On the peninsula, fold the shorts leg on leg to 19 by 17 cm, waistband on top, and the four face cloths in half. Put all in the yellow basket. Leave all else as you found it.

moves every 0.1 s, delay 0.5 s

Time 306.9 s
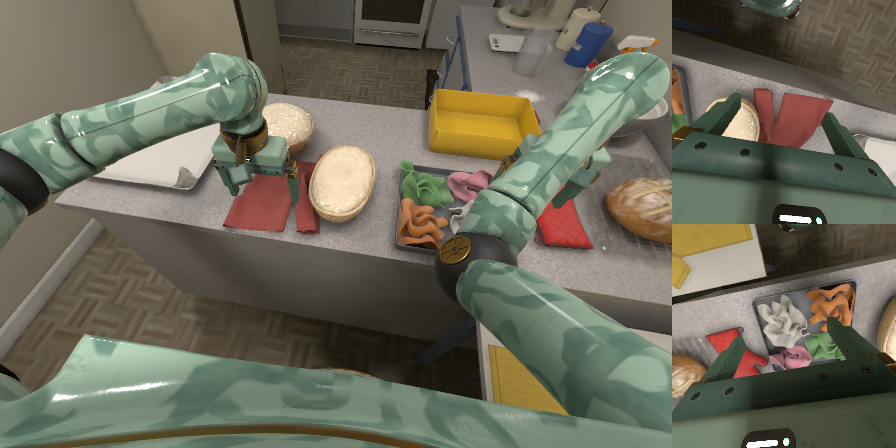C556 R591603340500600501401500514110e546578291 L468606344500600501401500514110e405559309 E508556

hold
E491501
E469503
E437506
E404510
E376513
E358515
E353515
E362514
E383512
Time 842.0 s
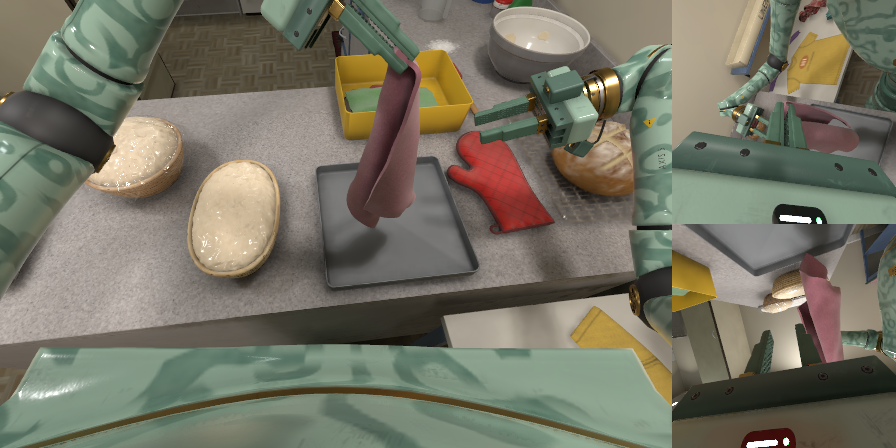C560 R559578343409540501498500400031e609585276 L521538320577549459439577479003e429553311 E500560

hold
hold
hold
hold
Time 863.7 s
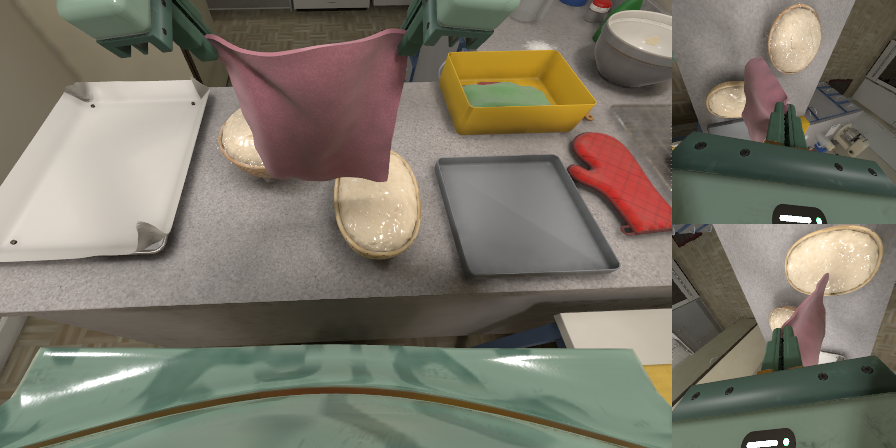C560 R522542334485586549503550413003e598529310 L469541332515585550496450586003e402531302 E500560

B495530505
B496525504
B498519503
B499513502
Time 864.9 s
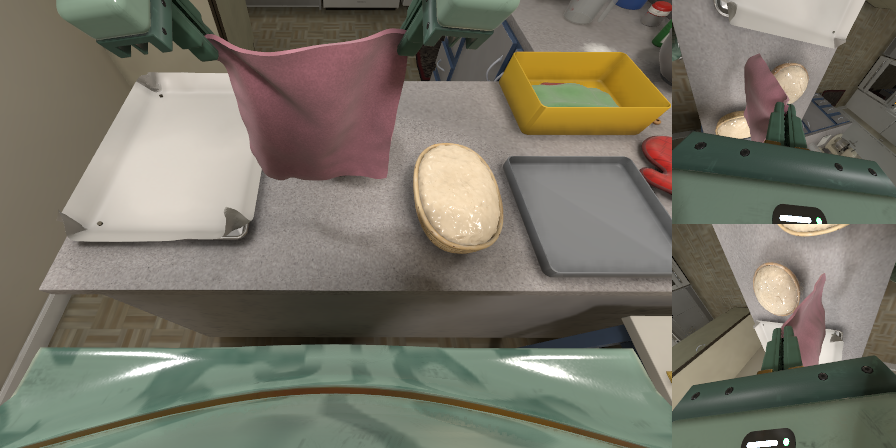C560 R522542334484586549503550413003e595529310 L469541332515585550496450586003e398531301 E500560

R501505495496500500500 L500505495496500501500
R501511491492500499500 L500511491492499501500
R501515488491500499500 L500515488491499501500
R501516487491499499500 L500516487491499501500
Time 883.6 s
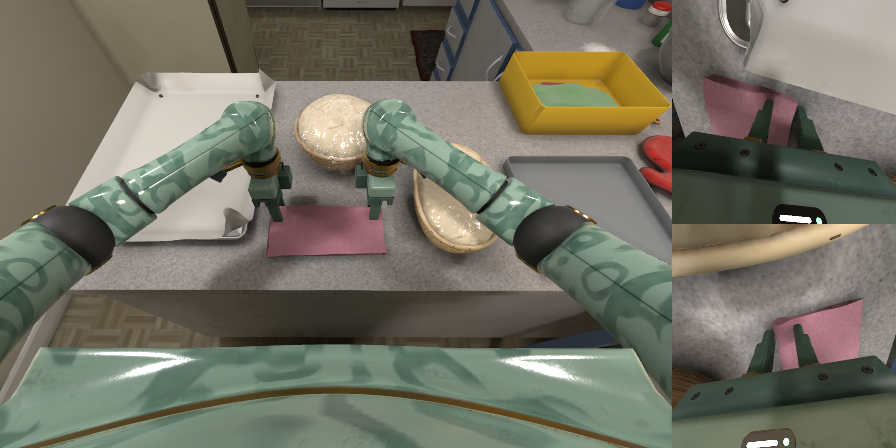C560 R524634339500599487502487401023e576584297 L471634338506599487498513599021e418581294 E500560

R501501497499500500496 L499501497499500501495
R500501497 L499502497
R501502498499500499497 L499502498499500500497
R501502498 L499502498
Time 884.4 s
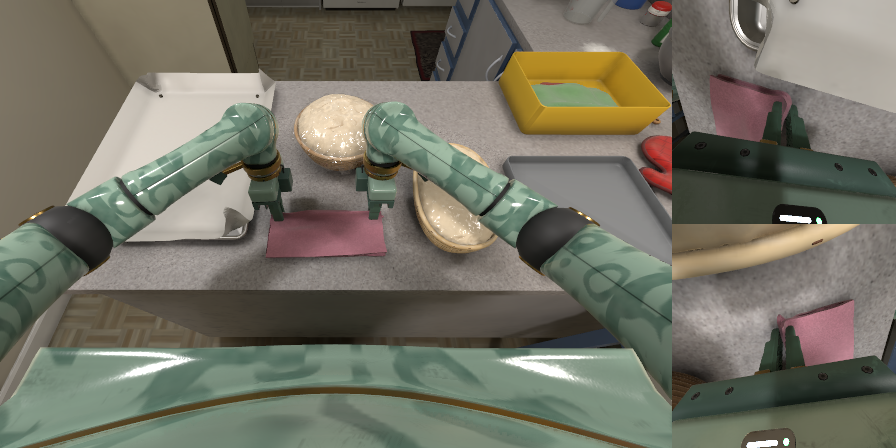C560 R524634337500599485502485401005e577584296 L472634336506599485498515599007e417581293 E500560

hold
hold
R501497499501500499500 L498498499502500500500
R501493498503500499500 L497494498504500501500
R500489498505500499500 L497490497505499501500
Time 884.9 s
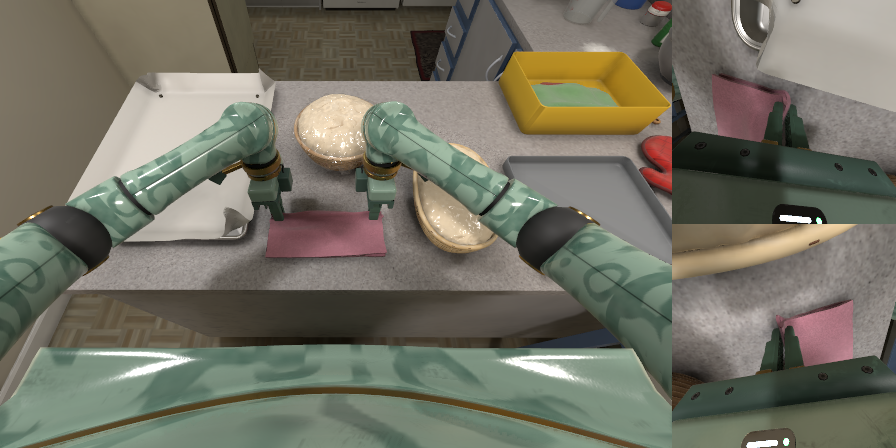C560 R524633337500599485502485401005e577584296 L472633336506599485498515599006e417581294 E500560

R500486498505500500500 L498487497504499501500
R500483497504500500500 L499485498504500500500
R500482497504500500500 L499483497505500500500
R500480498505500499500 L499481497506500500500
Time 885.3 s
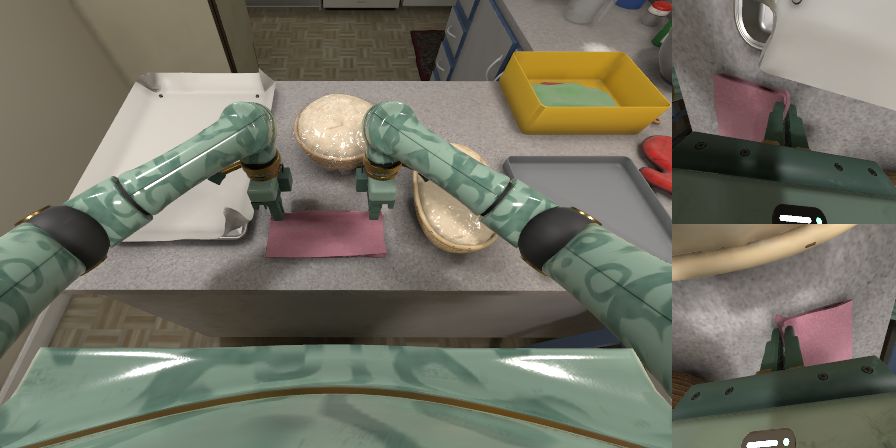C560 R524633336500599486502486401004e578584296 L472632335506599487499514599005e416581293 E500560

R499478498507500500500 L499478498506500501500
R500475497508500500500 L500475498507500501500
R501473497508500500500 L500473497507500500500
R500470498507500500500e507487507 L500471497508500500500
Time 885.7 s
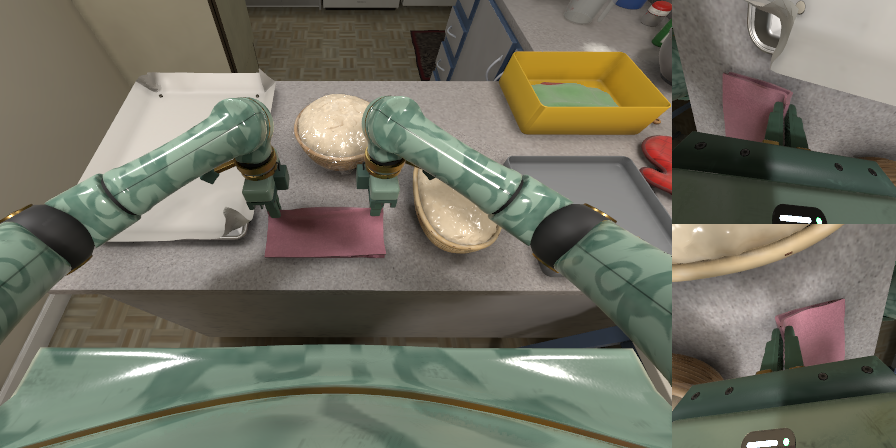C560 R524627335500600493502493400004e581583296 L471627334505600493498507600005e412579293 E500560

R499469499507500500500 L500469498508500500500
R500469499507499500500 L500469499507500500500e495486505
R501470500508499500500 L500469501507501500500e497486506
R501470502507500500500 L502470502507502501500
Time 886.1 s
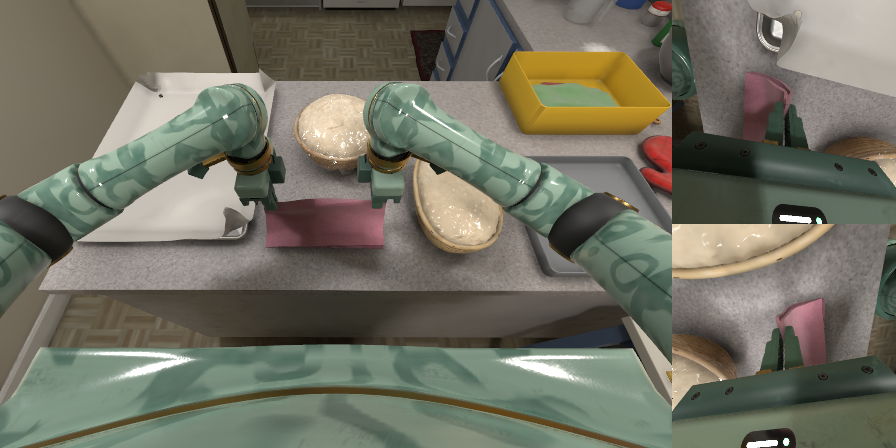C560 R524617334501600504502504400004e585579298 L471617333505600504498496600005e408575293 E500560

R501469505507500500500 L503470504507503501500
R503468509507499500500 L504468507507504501500
R506467511507499500500e505480506 L506467509507505501500
R507467512507499500500e505482505 L509467510508505501500
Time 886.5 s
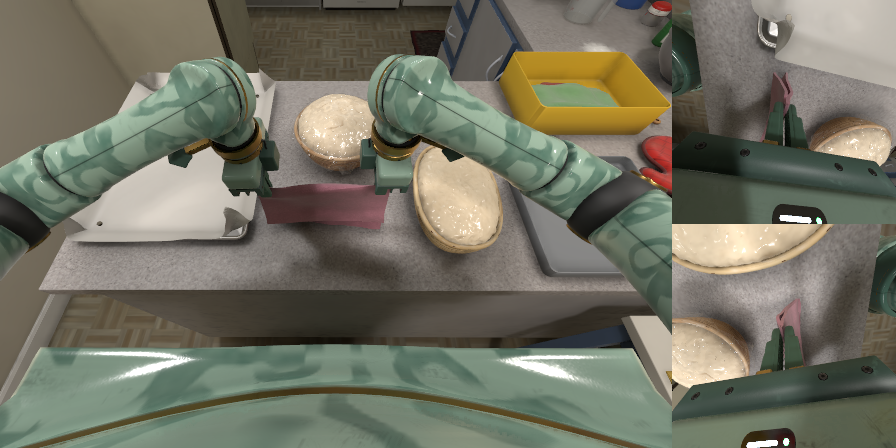C560 R524604334500599514502514401004e589573301 L471604333505599515498486599005e405570295 E500560

R507468513508499500500e505482505 L509468512508505501500
R507469514508499500500e505483504 L509469512508505501500
R507470514508500500500e505484503 L509471512507505501500
R506473512508500500500e506483502 L508473510507504500500
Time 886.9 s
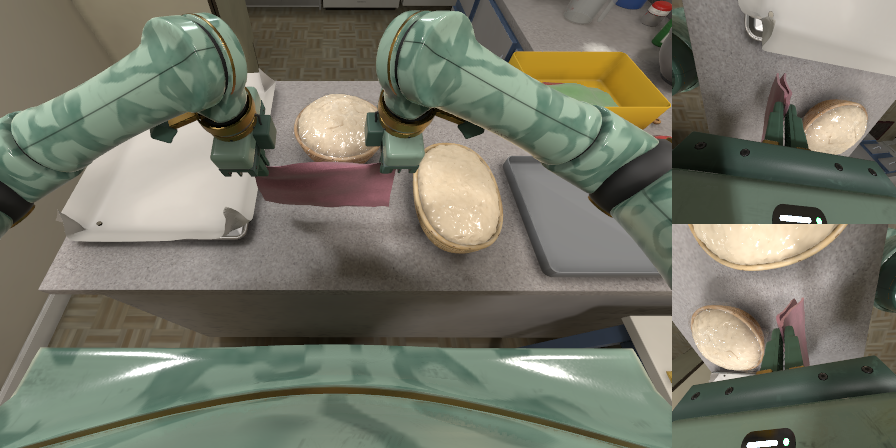C560 R525591337500597524503524403004e591563305 L472591335504597525503475597005e405562299 E500560

R505478509507499500500e506482502 L506477508507504500500
R503486505 L503486505505503500500
R501495502502500500500 L501495502
L500499500501500500500
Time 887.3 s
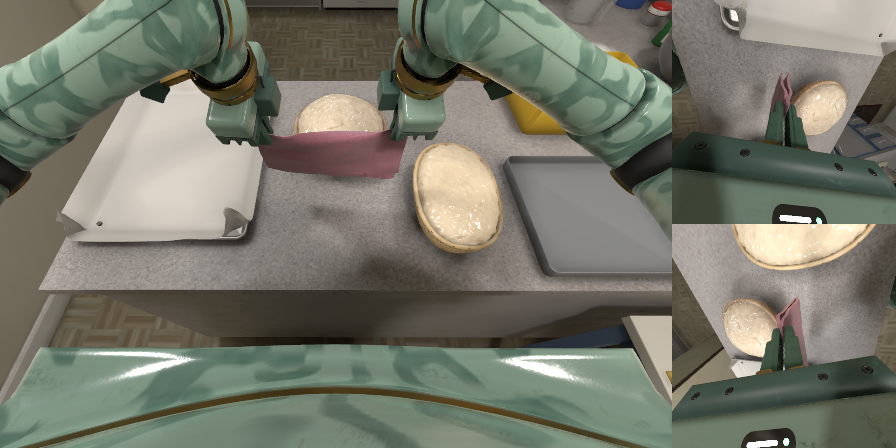C560 R528578342499594534504534406004e593556307 L476578340505594535510465593005e408554304 E500560

hold
R500499499
hold
L500500500
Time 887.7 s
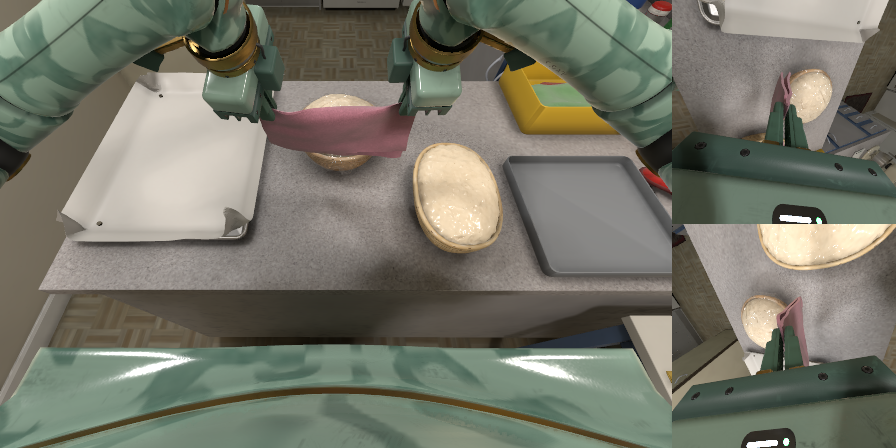C560 R530570346499591541505541409004e595549308 L478570343507591541515458590005e410550306 E500560

hold
hold
hold
hold
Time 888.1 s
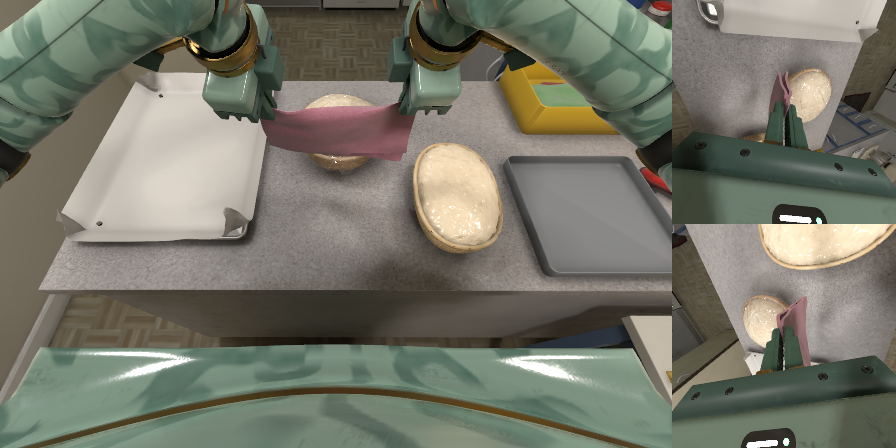C560 R530570346499591542504542409004e595549308 L478570343507591542514458590005e410550306 E500560

hold
hold
hold
hold
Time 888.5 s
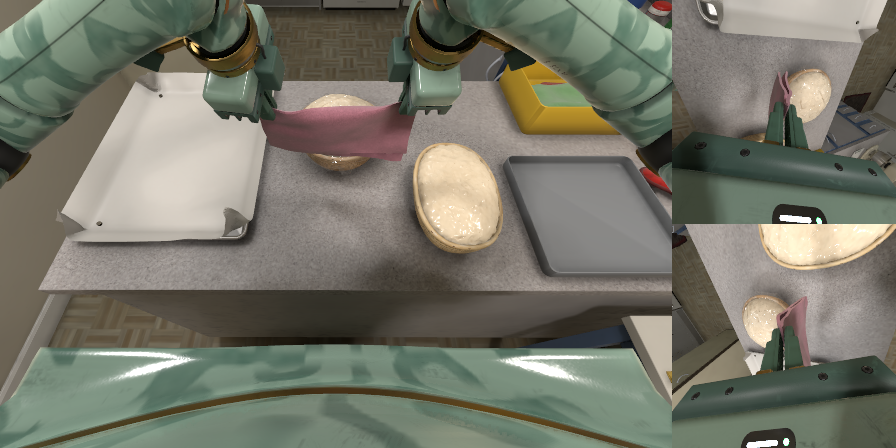C560 R530570346499591542504542409004e595549308 L478570343507591542514458590005e410550306 E500560

hold
hold
hold
hold
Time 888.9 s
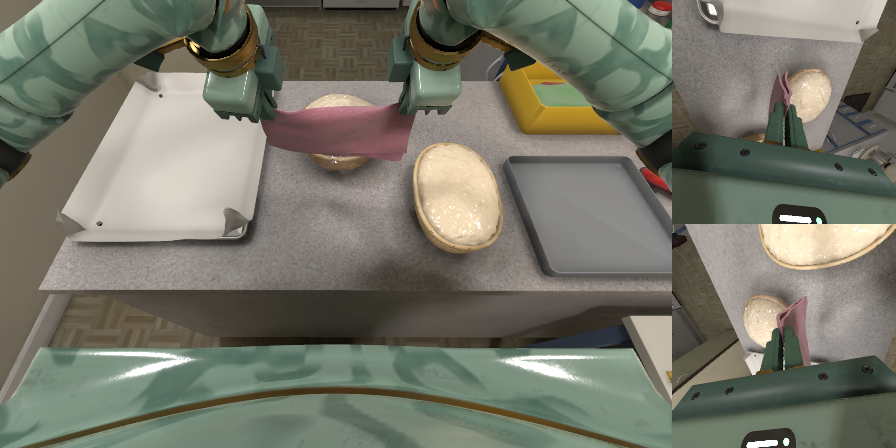C560 R530570346499591542504542409004e595549308 L478570343507591542514458590005e410550306 E500560

B500499500
B501493499
B502485497
B503477496
B504468494
B505461493
B506454492
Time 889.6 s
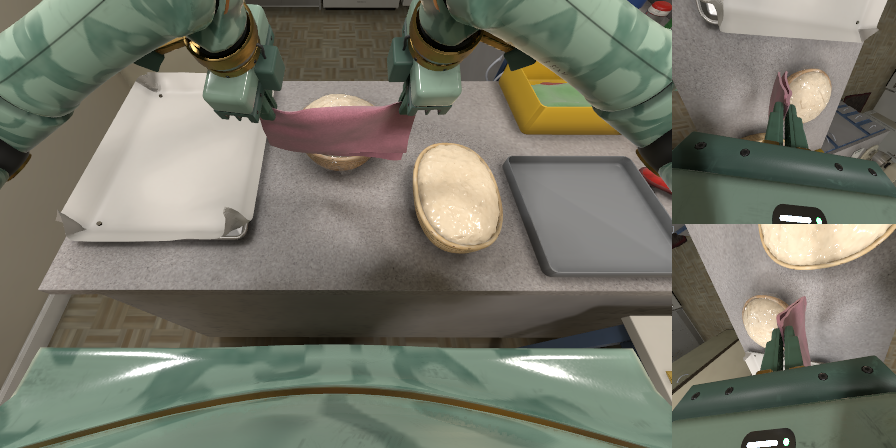C560 R530570346499591542504542409004e595549308 L478570343507591542514458590005e410550306 E500560

B506449491
B507444490
B507439490
B507437489
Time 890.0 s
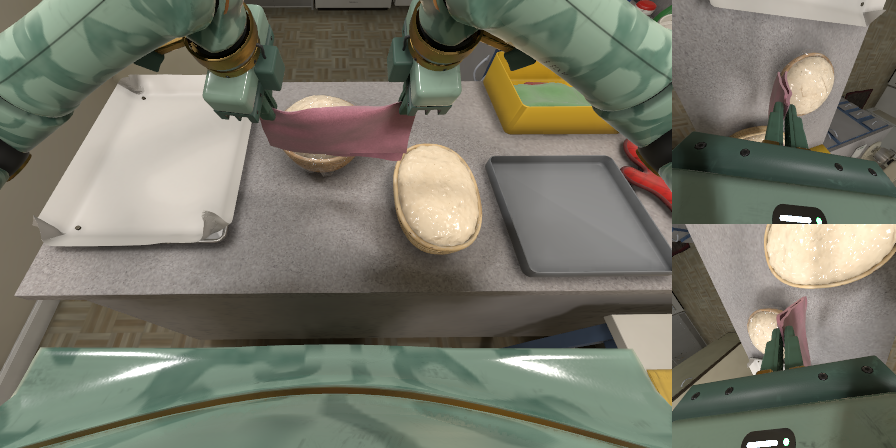C560 R530570346499591542505542409004e593549308 L478570343507591542514458590005e408550305 E500560

B508435489
B508435489
B508436489
B507439489
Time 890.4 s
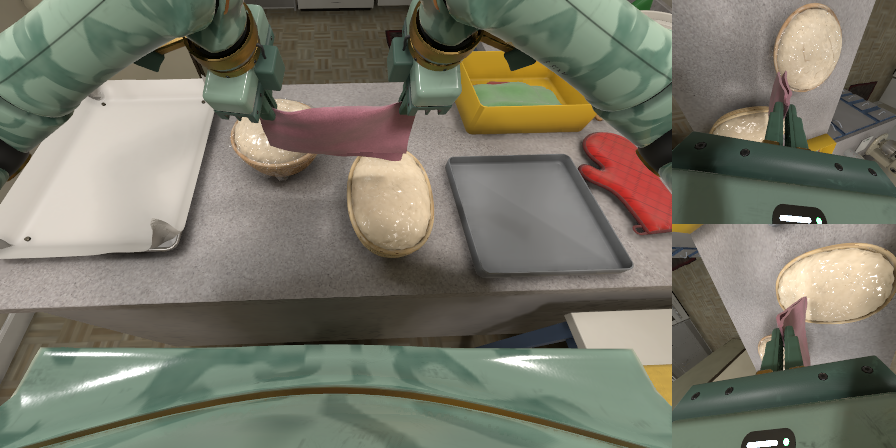C560 R530570346499591542505542409004e592549308 L478570343507591542514458590005e407550305 E500560

B507442490
B506447491
B506452491
B505459492
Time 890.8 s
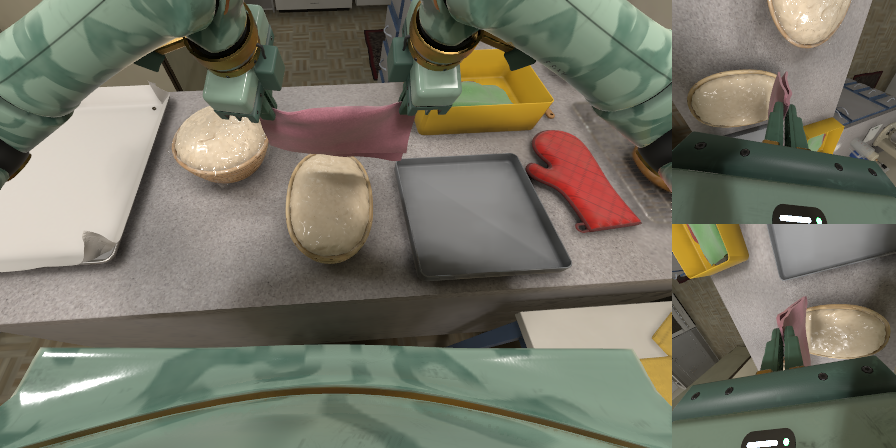C560 R530570346499591542505542409004e591549308 L478570343507591542514458590005e406550305 E500560

B504466494
B503474496
B502483497
B501492498
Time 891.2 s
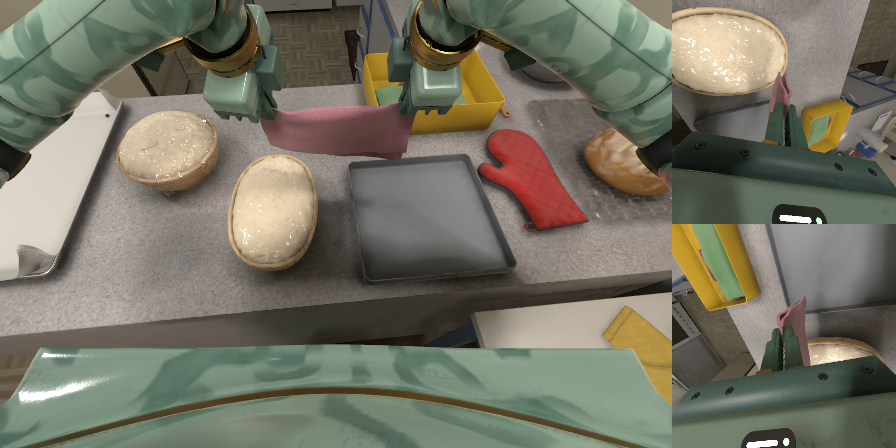C560 R530570346499591542505542409004e592549308 L478570343506591542514458590005e407550305 E500560

hold
hold
hold
hold
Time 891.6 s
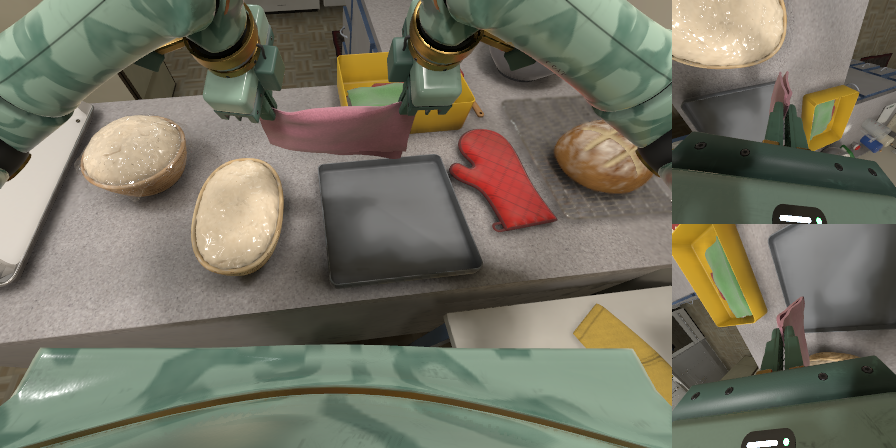C560 R529570346499591542505542409004e593549308 L478570343506591542514458590005e408550306 E500560

hold
hold
hold
hold
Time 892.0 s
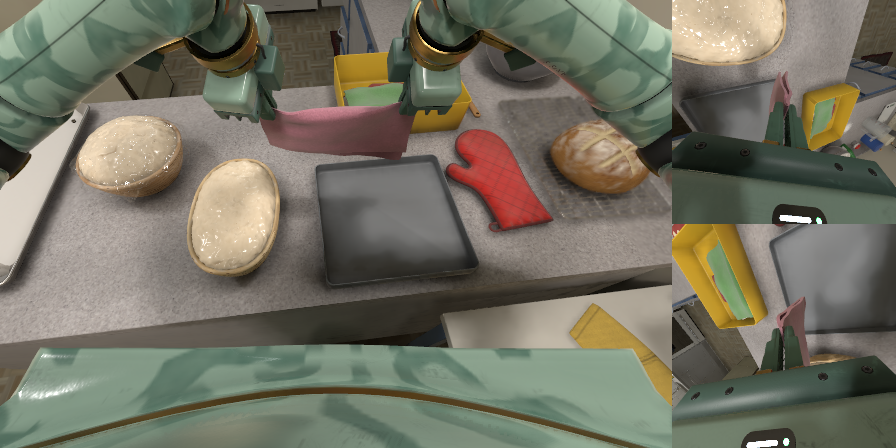C560 R530570346499591542505542409004e595549308 L478570343507591542514458590005e410550306 E500560

Re500499501 Le500500501
R500498499e500499503 L500499499e500500503
Re501500504 Le499500504
Re501500504 L500498500e499499505
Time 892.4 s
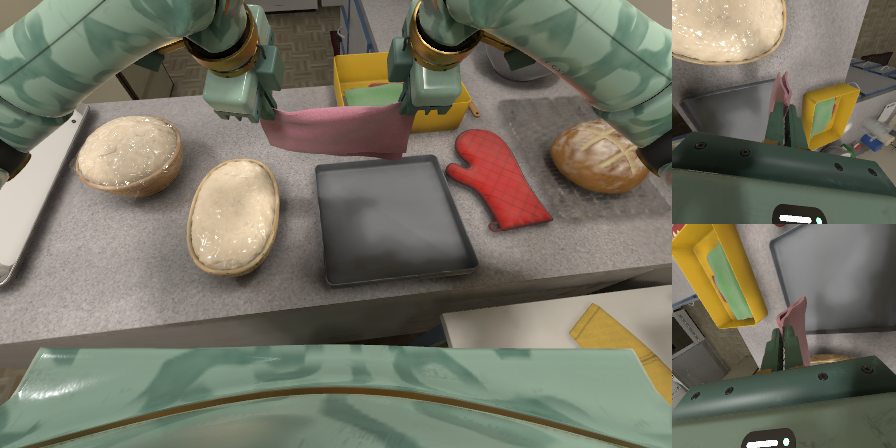C560 R530570346499591542505542409004e595549308 L478570343507591542514458590005e410550306 E500560

Re501500505 Le500500505
Re501500506 Le500500506
Re501500506 Le499500506
R500499500e501500506 Le499500506
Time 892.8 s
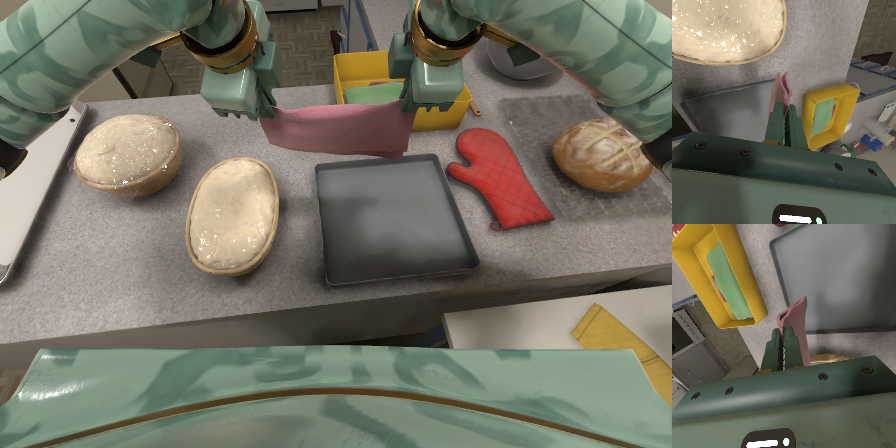C560 R530568345499591542505542409004e595547308 L478568343507591542514458589005e410548306 E500560

Re501500506 Le500501506
Re501500506 Le500501506
Re500501505 Le500501506
R500499500e500501505 Le500501505
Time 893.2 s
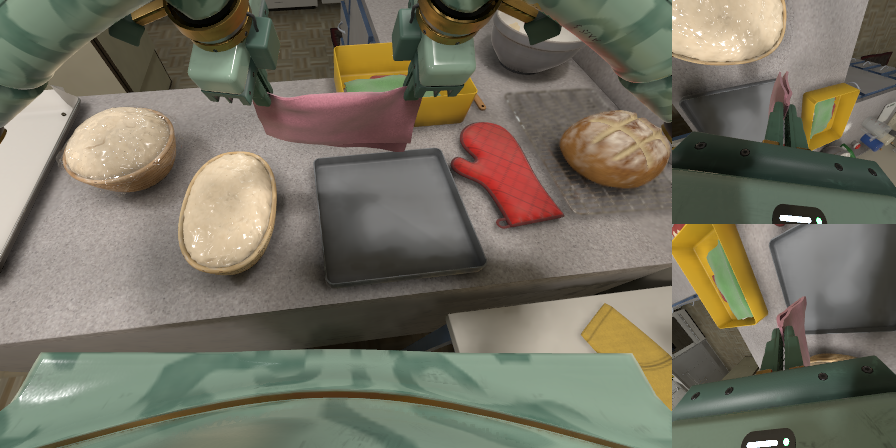C560 R530561343499591542505542409004e595540308 L478561341507591542514458589005e410542306 E500560

Re500501504 Le500502505
Re500501504 Le500502504
Re500501503 Le500502504
R500500500e500502503 L500500500e500502503
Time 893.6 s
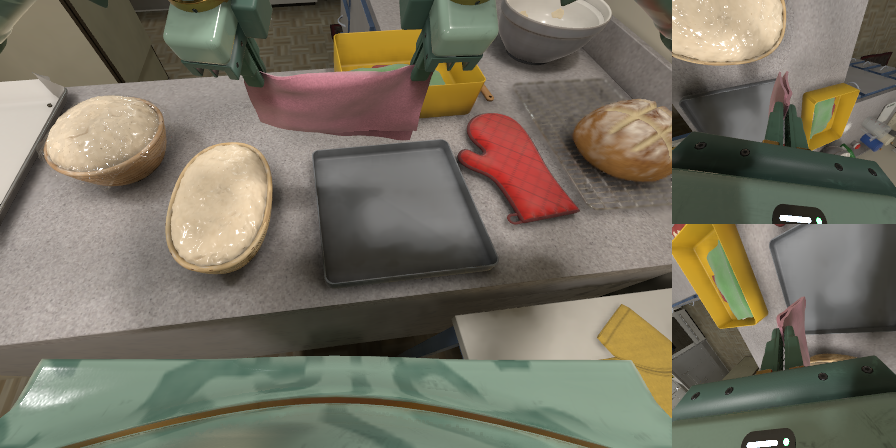C560 R530552340499591542505542409004e596531308 L478552338507591542514458589005e409533306 E500560

Re500502502 Le500502502
R500500500e500501501 Le500502502
Re500501501 L500500499e501502502
R500501499
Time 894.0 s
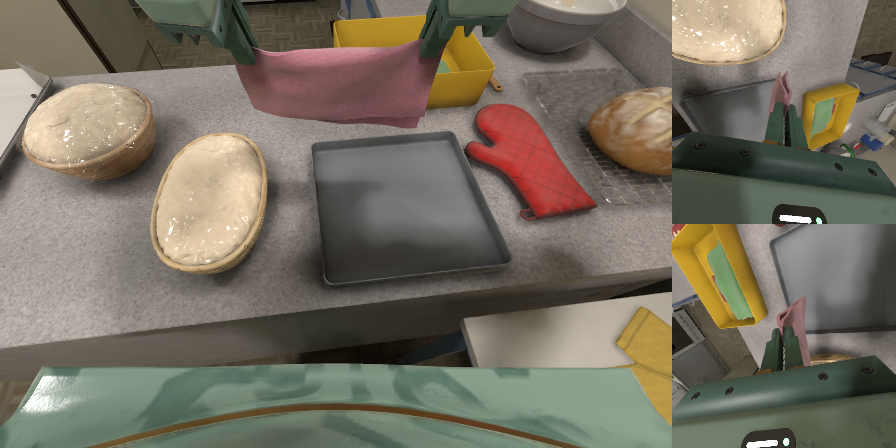C560 R530543337499591542504542409004e596523307 L478543335507591542514458589005e409525305 E500560

hold
hold
hold
hold
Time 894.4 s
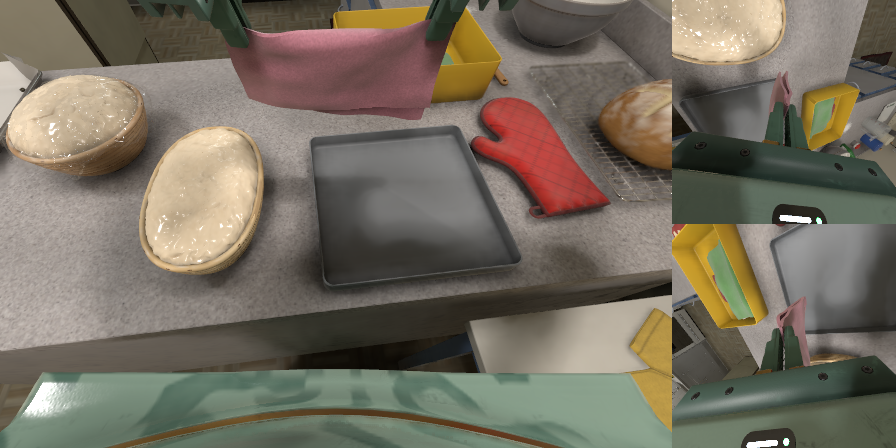C560 R530538335499591542505542409004e596518305 L478538333507591542514458589005e410520304 E500560

hold
R506500509503500500500 L505500509504501499500
R511500519507500500500e508508498 L510500518507502498500
R515500526508501501500 L515501524509502498500
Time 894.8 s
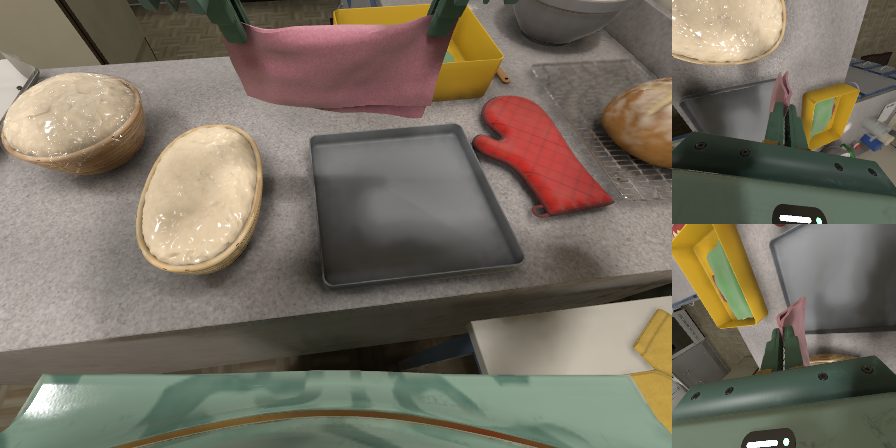C560 R530537335499591542505542409004e596518305 L478537332507591542514458589005e410519304 E500560

R516500528509501501500 L517501527510502498500
R517500530509500500500 L518500529510502498500
R519500532509500500500 L519500529510502498500e523527509
R520499534509501501500 L520500531511502498500e529531509
